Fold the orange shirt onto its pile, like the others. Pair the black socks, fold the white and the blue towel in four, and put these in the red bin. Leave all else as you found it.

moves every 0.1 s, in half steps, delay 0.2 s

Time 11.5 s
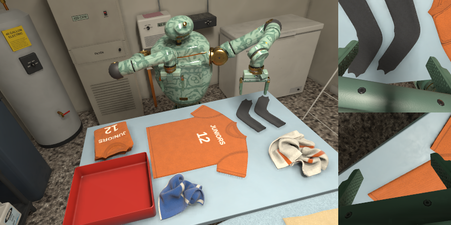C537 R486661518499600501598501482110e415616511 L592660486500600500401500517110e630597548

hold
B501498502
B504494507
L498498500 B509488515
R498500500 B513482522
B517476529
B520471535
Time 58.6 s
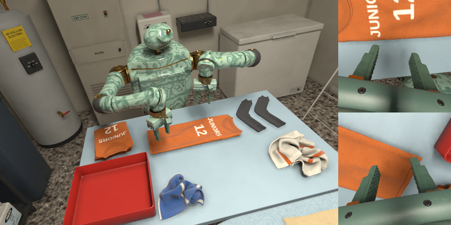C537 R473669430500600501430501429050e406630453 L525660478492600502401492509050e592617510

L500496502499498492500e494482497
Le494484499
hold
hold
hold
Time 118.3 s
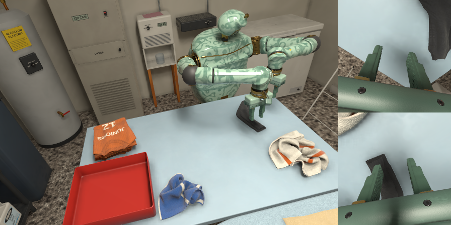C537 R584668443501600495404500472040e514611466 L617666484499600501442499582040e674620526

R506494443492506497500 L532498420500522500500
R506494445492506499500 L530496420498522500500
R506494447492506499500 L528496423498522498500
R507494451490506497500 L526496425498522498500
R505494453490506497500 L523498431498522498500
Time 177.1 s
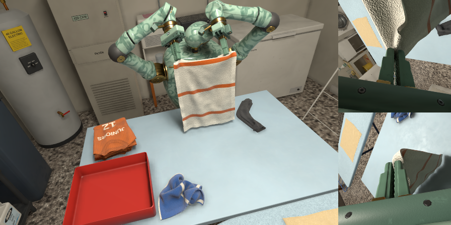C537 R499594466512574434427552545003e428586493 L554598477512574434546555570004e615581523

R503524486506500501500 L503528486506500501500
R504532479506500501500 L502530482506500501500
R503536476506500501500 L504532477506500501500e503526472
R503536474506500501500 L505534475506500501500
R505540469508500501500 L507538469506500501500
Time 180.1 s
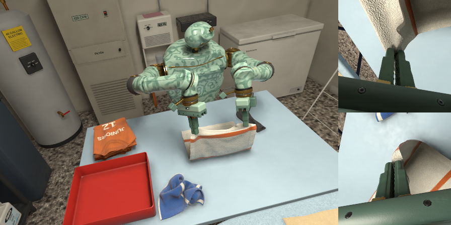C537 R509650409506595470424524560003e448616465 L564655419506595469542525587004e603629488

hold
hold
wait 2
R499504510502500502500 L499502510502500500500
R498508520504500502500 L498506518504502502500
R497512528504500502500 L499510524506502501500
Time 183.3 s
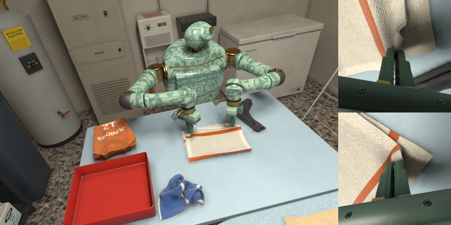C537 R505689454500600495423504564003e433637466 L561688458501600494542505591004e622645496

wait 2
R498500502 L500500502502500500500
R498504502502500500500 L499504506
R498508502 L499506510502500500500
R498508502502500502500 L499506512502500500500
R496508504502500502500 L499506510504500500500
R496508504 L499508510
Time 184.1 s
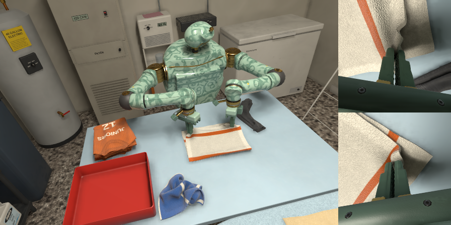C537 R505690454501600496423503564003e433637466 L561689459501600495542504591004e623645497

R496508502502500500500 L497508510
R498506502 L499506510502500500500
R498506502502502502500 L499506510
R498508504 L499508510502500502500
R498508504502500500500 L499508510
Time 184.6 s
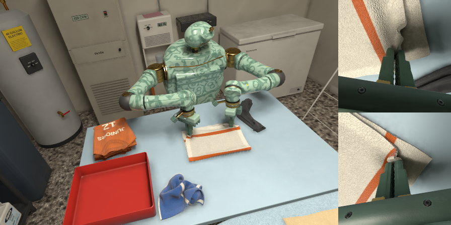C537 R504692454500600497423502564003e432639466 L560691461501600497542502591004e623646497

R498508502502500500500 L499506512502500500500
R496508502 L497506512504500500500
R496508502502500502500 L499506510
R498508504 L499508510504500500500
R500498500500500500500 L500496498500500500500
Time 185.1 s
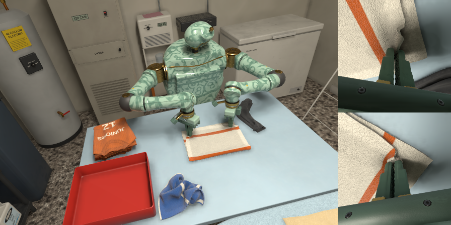C537 R504694455500600499423501564003e432640466 L560693464500600499542501591004e624648498

R500496500
hold
hold
hold
hold
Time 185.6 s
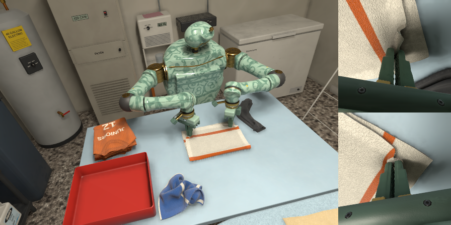C537 R504694455501600499423501564003e432640466 L560693464500600499542501591004e624648497

R496500504500500500510 L502500504500500498510
R493500507500500500517 L505500508500500498515
R491500507 L505500512
R491498507500500502510 L505500512500500500510
R491500509 L505500512
R491500509500500500510 L503500512500498500510
R491500509 L503498512
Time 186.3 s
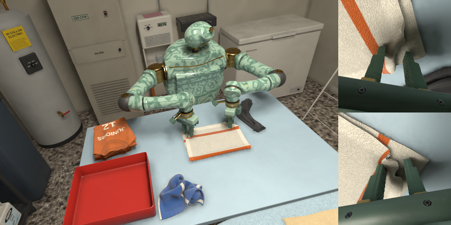C537 R502694456500600499423501564030e430640467 L561693466500600499542501591029e625647498

R495496507 L503496510500500500500
R496490504 L503490506
R496478502 L502480504
R496464502 L500464504
R498452504 L500452504
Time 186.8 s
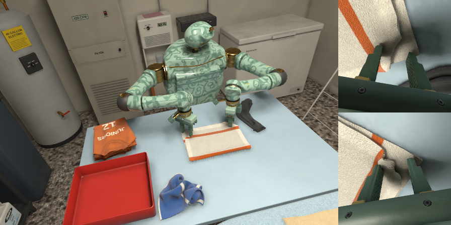C537 R500693458500600499423501564040e428639468 L562692468500600499542501591039e627646499

R500446504 L500446502
R500444502 L502444502
R498450502 L502452502
R498460502 L500462502
R500478502 L500478502
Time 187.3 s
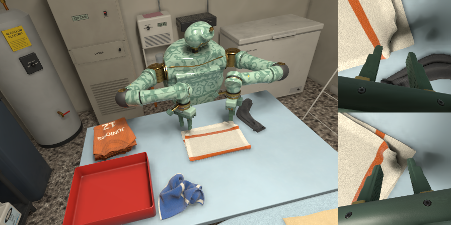C537 R500680458500600499423501564040e428632468 L562679468500600499542501591039e627635499

R500492502
hold
hold
R521494510500510500500 L516494500500494500500
R546490517500522500503 L536490500500488500503
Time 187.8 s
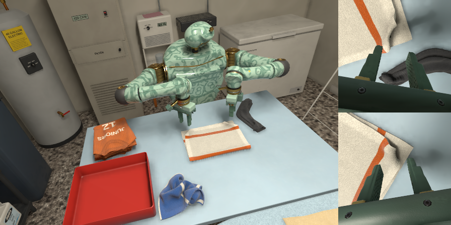C537 R500676458500600499423501564040e429630468 L562676468500600499542501591039e627633499

R565488525500528500500 L552488501500484500500
R573488528500528500504 L559486502500484500500e535496530
R582486532500528500500 L564484501500484500500e540498536
R588484535502528498500 L570484501500484500500e540496540
R593484539502528498500 L576482500500484500500e541492544
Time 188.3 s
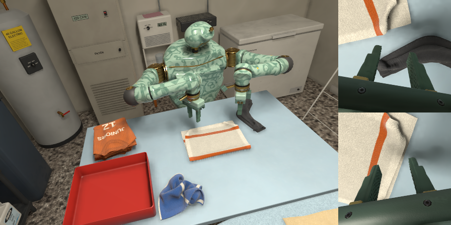C537 R516674464499600499440501580045e445630462 L575672468500600499530501595042e635631507

R593484539500526498503 L578480500502484500503e539494544
R590486537500526500500 L580480500502484500500
R590486535502528500500 L582480499500484498503
R586490533502528498500 L579482502500484498500
R580494532500526498500 L579480502500484498500
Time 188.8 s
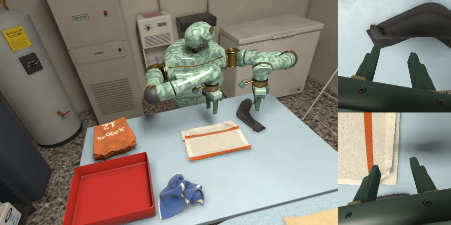C537 R540670473499600500462500592048e471629461 L596668468500600500516500599047e645630518

R573504528500524498500 L574482500500484500500
R571510527500520498503 L570484499500484500500
R573520526500518500500 L562484499500484500500
R573528526500518500500 L556484500500484498503
R569534527500518498500 L548488501500484498500
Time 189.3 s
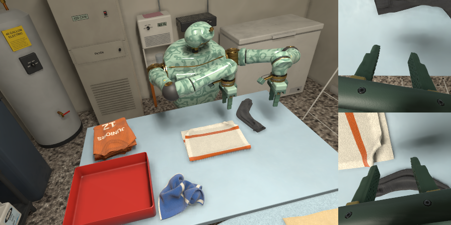C537 R561671481499600500482500598051e491630465 L615663468499600500501500600047e651629528

R565536525500518498500 L536490500500486500500
R563538524500518498500 L522494500500490500500
R558536520500518498500
R546530517498518498500
R536524514498516500500
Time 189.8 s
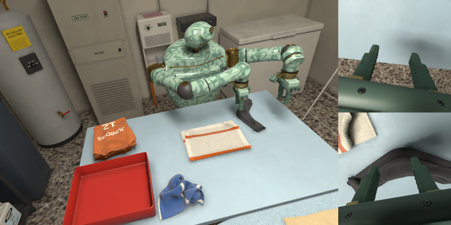C537 R578681487499600500499500600051e508636473 L624662468500600500491500600050e652628531

R521512508500510500500 L498498502
hold
hold
R498500500
hold
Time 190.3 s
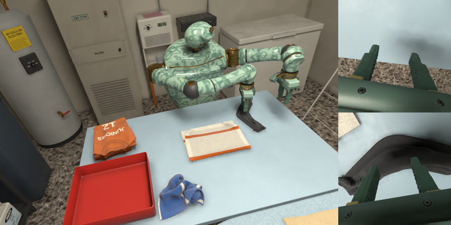C537 R583684489499600500507500600051e512638477 L624662468500600500491500600050e652628531

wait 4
R500502502
R500508502
R500510502
R500510502
R500510502
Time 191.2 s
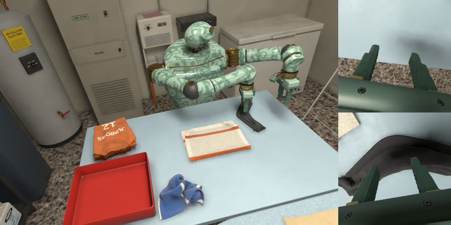C537 R583685489499600500507500600051e512639477 L624662468500600500491500600050e652628531

R500512502
R502512502
R502510502
R500510502
R500510502
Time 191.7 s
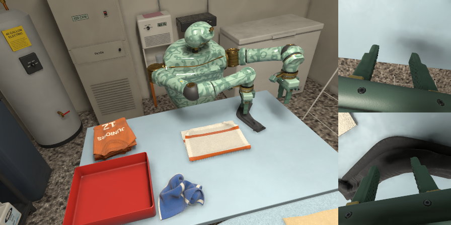C537 R583689489500600500507500600051e513641477 L624662468500600500491500600050e652628531

R500512500
R500510500
R500510502
R500510502
R502512502
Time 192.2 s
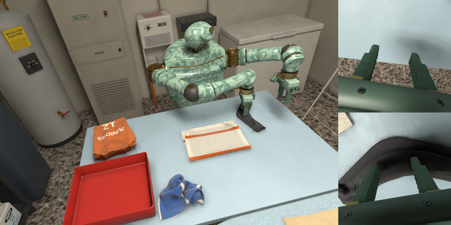C537 R584691489500600500507500600051e513643477 L624662468500600500491500600050e652628531

R502512502
R500510502
R500504502500500500497
R500500500500500500509
hold
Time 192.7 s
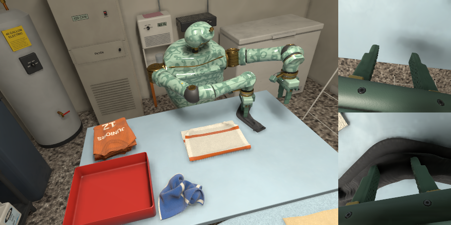C537 R584695489500600500507500600051e513645477 L624662468500600500491500600050e652628531

hold
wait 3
R498502502
R498504502
R500504502
R500504500
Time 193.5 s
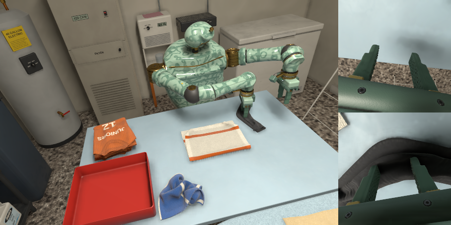C537 R584695490499600500507500600050e513645477 L624662468500600500491500600050e652628531

R500504500
R498504500
R498506502
hold
hold
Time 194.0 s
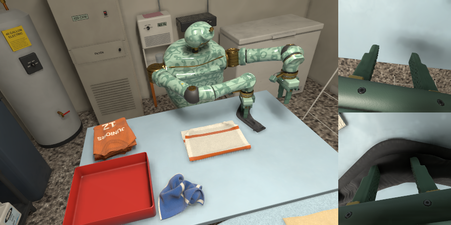C537 R584696489500600500507500600050e513646477 L624662468500600500491500600050e652628531

hold
hold
hold
hold
hold
hold
R500504500
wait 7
R498504502500502500490
R498504502500502500490
R500504500500500500490
R500506500500500500490
R500504500500500500490
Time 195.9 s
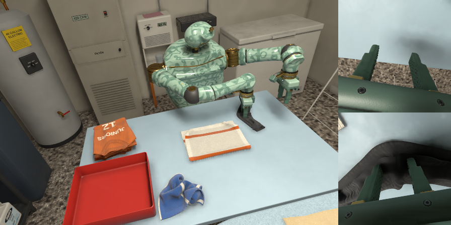C537 R584696490500600500508500600041e513646477 L624662468500600500491500600050e652628531

hold
R498506500500500500490
R498506502500500500490
R498504502500500500492
hold
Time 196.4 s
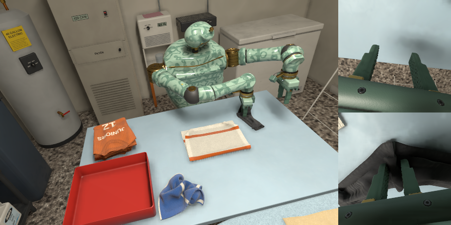C537 R584696489500600500508500600021e513646477 L624662468500600500491500600050e652628531

hold
hold
R500506500500500502493
R500506500500500502493
R498504500
hold
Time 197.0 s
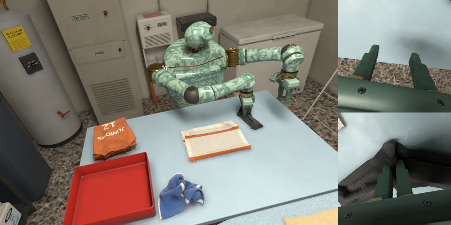C537 R584696490500600500508500600008e513646478 L624661468500600500491500600050e652628531

hold
hold
R500506500
hold
hold
hold
R498504500
hold
hold
hold
R500506500
hold
hold
hold
R498504500
hold
hold
hold
R500506500
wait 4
R498504500
hold
hold
hold
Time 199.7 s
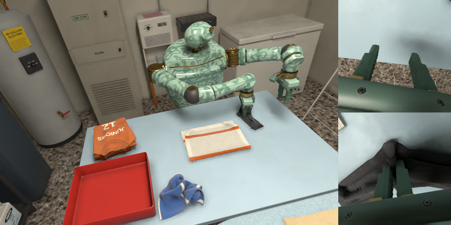C537 R584696490500600500508500600008e513646477 L624661468500600500491500600050e652628531

R500506500
hold
hold
hold
hold
R498504500
hold
hold
R500506500
hold
hold
hold
R498504500
hold
hold
R500506500
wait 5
R500490500
R498480500
R498470500
R498460500
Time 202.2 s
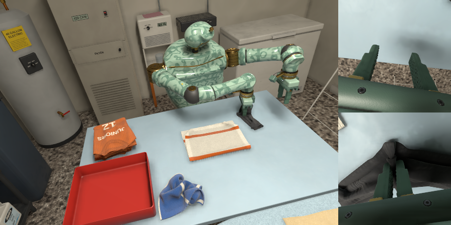C537 R584695489499600500508500600008e513645477 L624662468500600500491500600050e652628531

R498454500
R496454500500498498500
R496450498498498498500
R494444499496496498500
R494440499496496496500
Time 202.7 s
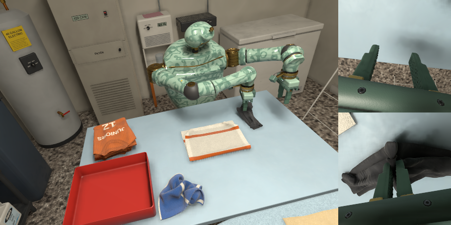C537 R584685489500600500507500600007e512637477 L624662468500600500491500600050e652628531

R492438497496496496500
R487434495498496496500
R485434496498494496500
R483436496496494498500
R483440494496496498500
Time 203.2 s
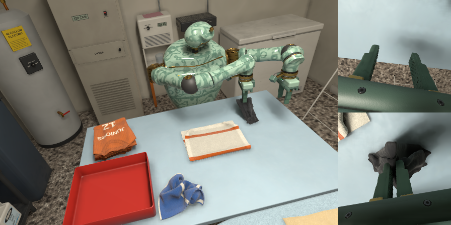C537 R581668488503600497504503600007e509626476 L624662468500600500491500600050e652628531

R483448494496496496500
R481456492496496496500
R476462486494496499500
R472468483492496501500
R463472474492496501500
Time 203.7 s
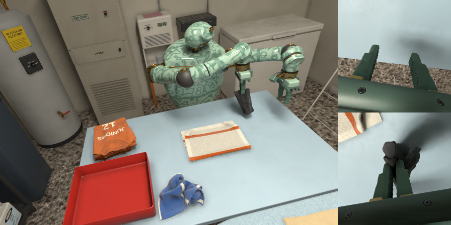C537 R577655486506600493499507600007e504617475 L624662468500600500491500600050e652628531

R454472465492496501500
R445472458492496501500
R441474452490496501500
R434474445490496501500
R429474439492496501500
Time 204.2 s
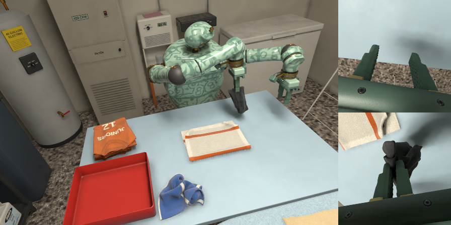C537 R565647477506599485496515599007e492611470 L624662468500600500491500600050e652628531

R423476434492496501500
R420478432490496503500e424492488
R418480430490496503500
R418480428490498501500
R418484426490498501500
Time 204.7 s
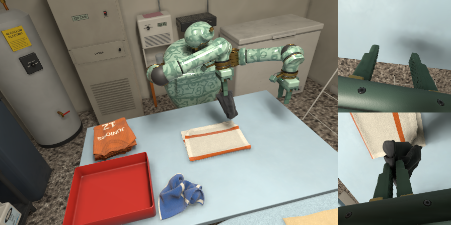C537 R546642460506597478492523597007e471609466 L624662468500600500491500600050e652628531

R418486426490496501500
R418488428490496501500
R420488430490496501500
R422492432490496503500
R427494435490498501500
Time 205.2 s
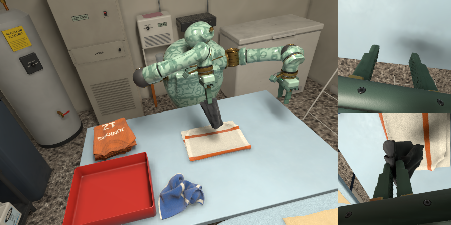C537 R525638440507595470489530595007e451609467 L624662468500600500491500600050e652628531

R429496439490498501500
R429498437490498499500
R429498437490500499500
R427500435488500499500
R424498432488500499500
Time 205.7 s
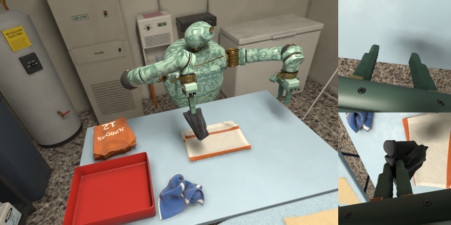C537 R506637423508593463486538591007e438612469 L624662468500600500491500600050e652628531

R422498432488500499500
R422498430488500499500
R422498432488500499500
R424498432490500499500
R424498432490500499500
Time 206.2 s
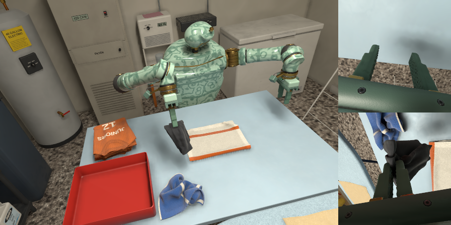C537 R486637404509588454486547587007e428617472 L624662468500600500491500600050e652628531

R427498433488500499500
R429498435488500499500
R433498439488500497500
R435498440488500497500
R438498444488500499500
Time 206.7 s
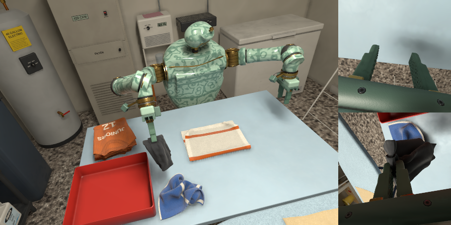C537 R467637386510584446486554583007e426620472 L624662468500600500491500600050e652628531

R444498448488500499500
R451498453488498499500
R455498456488498499500
R462496464488500499500
R469498471488500497500
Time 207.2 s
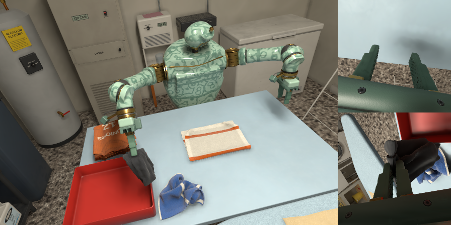C537 R452638372512578439486562577007e428623470 L624662468500600500491500600050e652628531

R482498482
hold
hold
hold
hold
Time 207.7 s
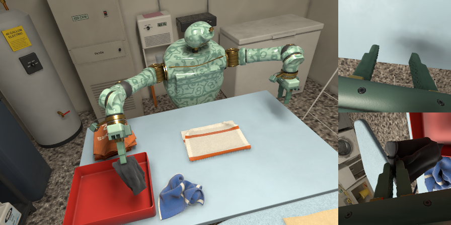C537 R446638367513574434486567573007e428624470 L624662468500600500491500600050e652628531

hold
hold
R500496502
hold
hold
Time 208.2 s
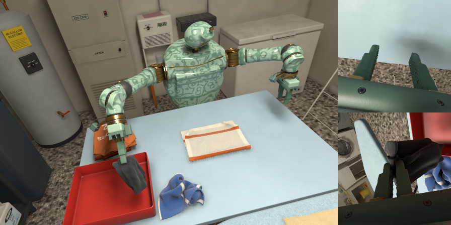C537 R446637367513574434487567573007e428624470 L624662468500600500491500600050e652628531

hold
hold
hold
hold
hold
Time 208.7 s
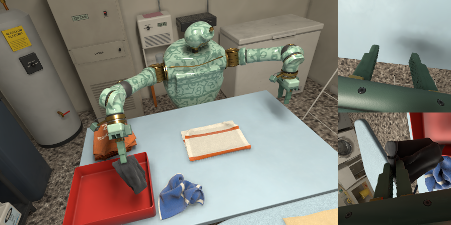C537 R446637367513574434487567573007e429623470 L624662468500600500491500600050e652628531

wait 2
R490502499
R479508496502500502500
R475514495
R481518496502502502500
R488526497504502502500
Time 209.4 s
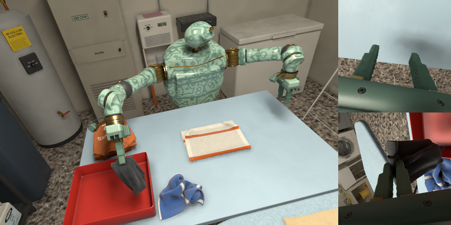C537 R444639366512575435486566573007e429624469 L624662468500600500491500600050e652628531

R496534498
R500546498504500500500
R500554498504500502500
R500556500504500502500
R500552502504500502500
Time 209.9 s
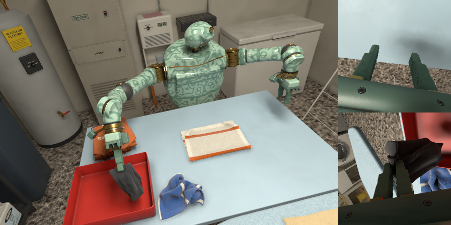C537 R442648365511577437486564576007e429628469 L624662468500600500491500600050e652628531

R498542504508502499500
R499538510510506497500
R500532516510506497500
R498532522510506497500
R497530524510506497500
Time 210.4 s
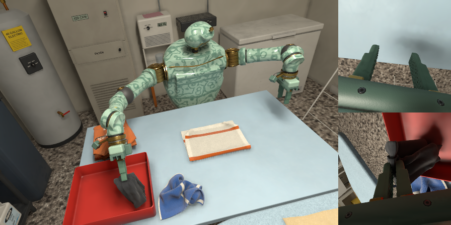C537 R442661366510581442489559580007e428633469 L624662468500600500491500600050e652628531

R499530528512508497500
R499530530514508497500
R501530532516510498500
R502530536518510498500
R502530538518510498500
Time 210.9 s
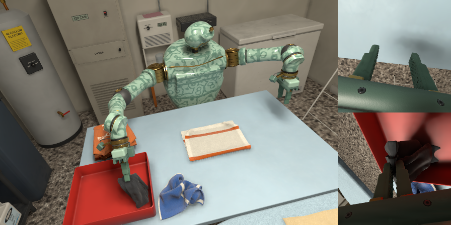C537 R441669373508586450495550586007e424635471 L624662468500600500491500600050e652628531

R502530540518510496500
R504530542518510496500
R502530540518512498500
R504528538518512498500
R504526536516510498500
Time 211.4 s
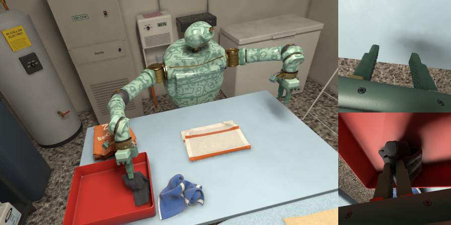C537 R442677383506593464505536593007e420637473 L624662468500600500491500600050e652628531

R504526536514508499500
R502526536512508501500
R504526536512510501500
R504524534512510501500
R503522530514508499500
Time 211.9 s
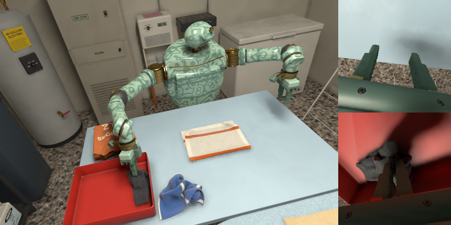C537 R443685392503597475514524596007e418639474 L624662468500600500491500600050e652628531

R503518524514508499500
R502514520512508499500
R501508512
R501502506502502500500
R500498502
